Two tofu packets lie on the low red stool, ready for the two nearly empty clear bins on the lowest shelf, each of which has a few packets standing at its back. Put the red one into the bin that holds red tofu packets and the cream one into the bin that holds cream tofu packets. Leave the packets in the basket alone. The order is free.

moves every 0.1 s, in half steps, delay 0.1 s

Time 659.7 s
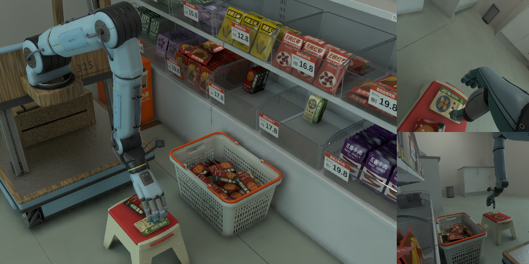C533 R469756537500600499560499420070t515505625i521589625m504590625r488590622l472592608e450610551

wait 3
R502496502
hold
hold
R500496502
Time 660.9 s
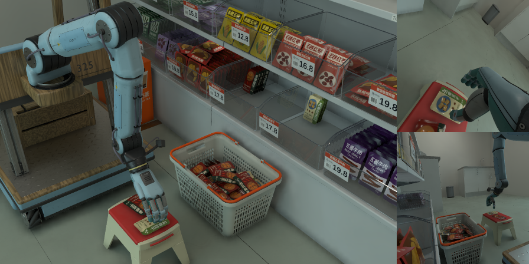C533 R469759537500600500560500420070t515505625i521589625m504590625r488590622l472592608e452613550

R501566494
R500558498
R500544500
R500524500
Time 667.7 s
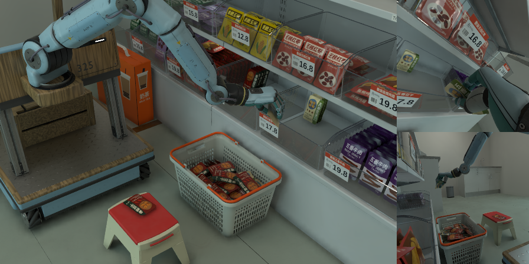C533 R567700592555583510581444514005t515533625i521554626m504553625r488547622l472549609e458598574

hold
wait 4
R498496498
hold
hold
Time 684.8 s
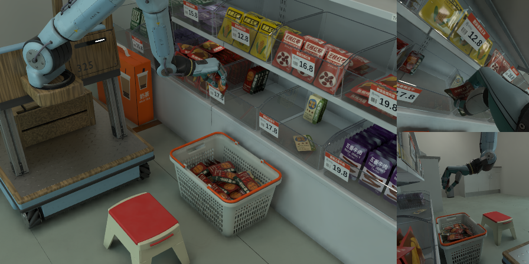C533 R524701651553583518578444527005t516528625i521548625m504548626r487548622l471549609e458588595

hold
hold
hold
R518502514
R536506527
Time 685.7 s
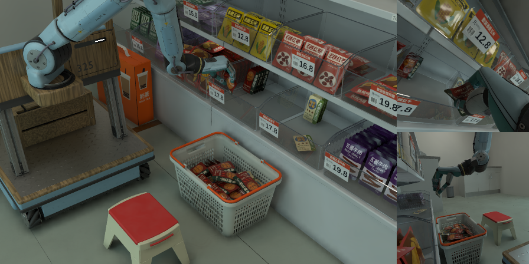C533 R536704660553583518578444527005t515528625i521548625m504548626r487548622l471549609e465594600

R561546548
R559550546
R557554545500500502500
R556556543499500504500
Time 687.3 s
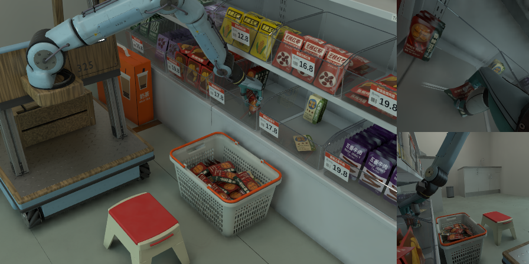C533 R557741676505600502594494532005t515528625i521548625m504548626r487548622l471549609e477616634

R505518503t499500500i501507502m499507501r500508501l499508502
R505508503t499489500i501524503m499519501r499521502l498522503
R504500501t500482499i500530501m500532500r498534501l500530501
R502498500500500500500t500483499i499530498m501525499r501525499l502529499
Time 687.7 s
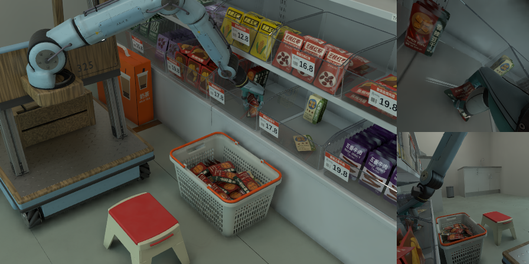C533 R558743676502600501595498532023t515522626i522560628m503560627r486562624l468563612e477619639

Rt500486498i498521495m501513498r503516497l506523496
Rt500495499i499510497m500508498r504512496l506517495
Rt500499500i500502500r502509497l506511496
hold
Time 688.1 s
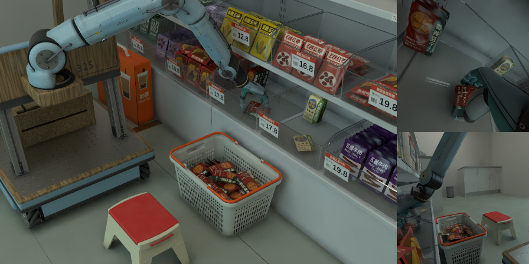C533 R558743676502600501595498533061t515508624i520585625m504582625r490590620l473593607e477619639

Rt500502500m500502500r500502499l503502499
R498496500t500501500r500501500l502500500
R496480499503500494500r499498501l502497500
R492460497506500485500r499496501l501497500
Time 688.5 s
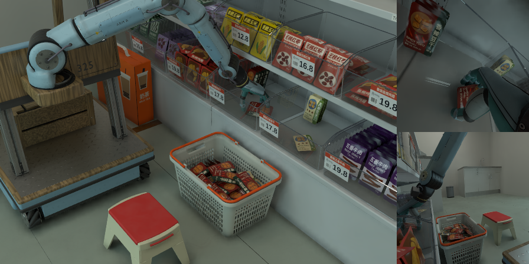C533 R558743676502600501595498533060t515509624i521584626m504584625r490592619l474594607e477618638

R489444495509500475500r499495501l501497500
R490440499512500466500r498495501l500497501
R494444501513500462500r497496501l500497501
R498450502514500458500r498497501l500497501
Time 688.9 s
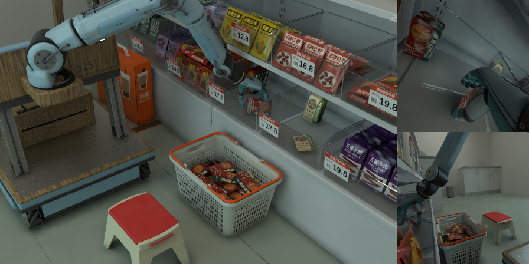C533 R557734676520598506592479532060t515509624i521584626m504584625r488586621l474589608e477614624

R499456504514500458500l499498501
R496460503516500457500e512524438
R492456499516500457500l499500501e509520444
R483450490515500460500l499500500e505516449
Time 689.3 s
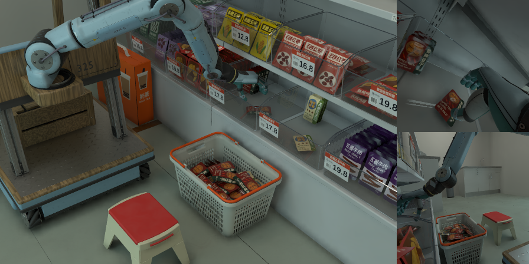C533 R558727676541590513585457529060t515509624i521584626m504584625r487585621l473587609e479616613

R469444482513500466500
R458440471509500475500
R449440465506500485500
R444446459503500492500
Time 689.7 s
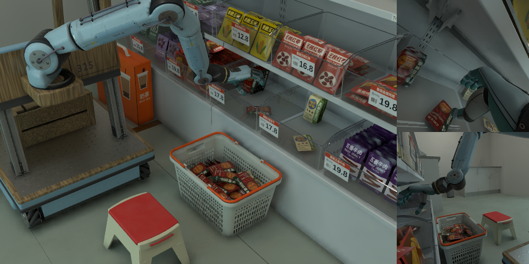C533 R553717673557580519575440526060t515509624i521584626m504584625r487585621l472587609e477613606

R439452456
R437456452
R435460452
R430466449
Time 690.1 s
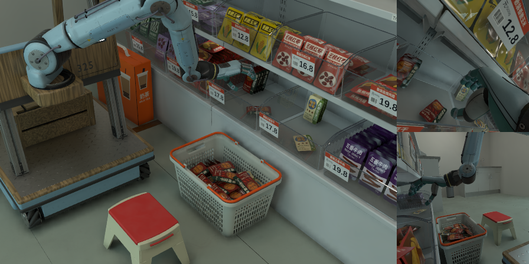C533 R543709666559578520574437525060t515509624i521584626m504584625r487585621l472587609e471604600

R424470444
R417476439500498498500
R410482434
R406490430
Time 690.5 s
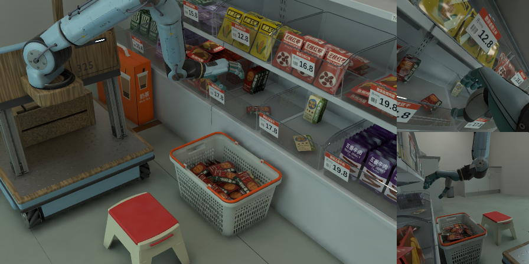C533 R530704656560578520573437525060t515509624i521584626m504584625r487585621l472587609e465597594

R417494439500500500500
R435498452
R462500473
hold
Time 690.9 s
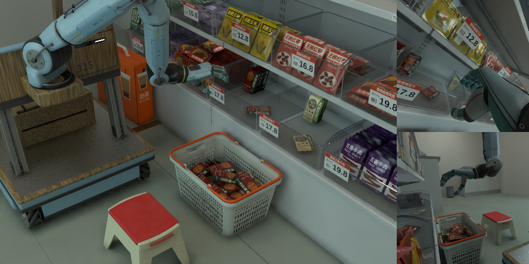C533 R516704645560577520573437525060t515509624i521584626m504584625r487585621l472587609e461594588

R495498497
hold
hold
hold
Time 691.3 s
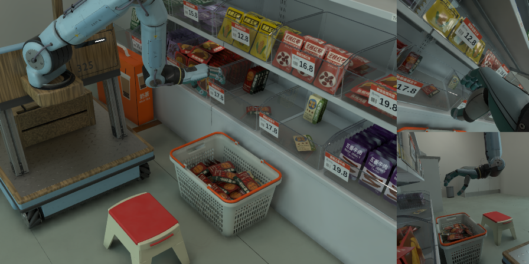C533 R516704645560578520573437525060t515509624i521584626m504584625r487585621l472587609e461594587

R498498500
hold
hold
hold
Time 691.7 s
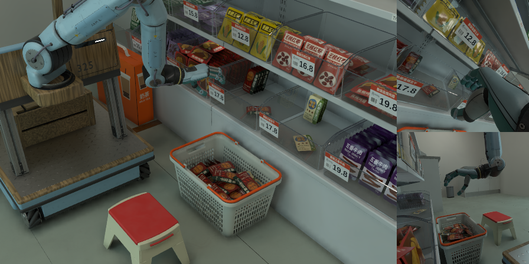C533 R515704645560578520573437525060t515509624i521584626m504584625r487585621l472587609e461594587

hold
hold
hold
hold
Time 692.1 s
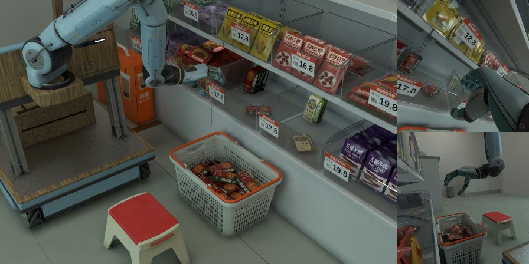C533 R515704645560578520573437525060t515509624i521584626m504584625r487585621l472587609e461594587

done
